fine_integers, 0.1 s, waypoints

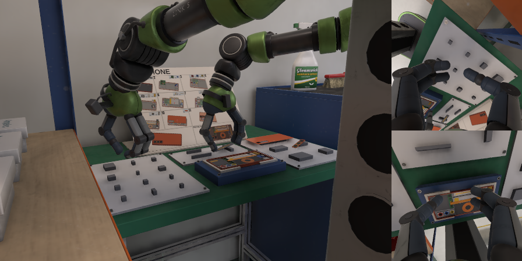R 339 24 65, -1 -16 -99, -2 -99 16, 52, tips 0 -35 146, 12 34 147, -12 34 147. L 296 300 85, 0 0 -100, 87 49 0, 22, tips 0 20 130, 12 -19 131, -12 -19 131. Base. Camera -282 428 271, 87 -44 -23, -46 -89 -2
33869,2394,6545,29778,-288,-141,5199,0,-3531,14588,1151,3384,14664,-1151,3372,14664,29586,30043,8520,15792,27149,-12,2233,0,2029,12971,1151,-1904,13059,-1152,-1923,13052,0,0,0

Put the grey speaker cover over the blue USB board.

41498,-2325,6345,30889,-2497,-675,5759,0,-3731,14581,1152,3625,14655,-1151,3613,14654,29601,29997,8518,15794,27155,-8,2239,0,2100,12967,1151,-1913,13052,-1151,-1932,13045,53,32,4
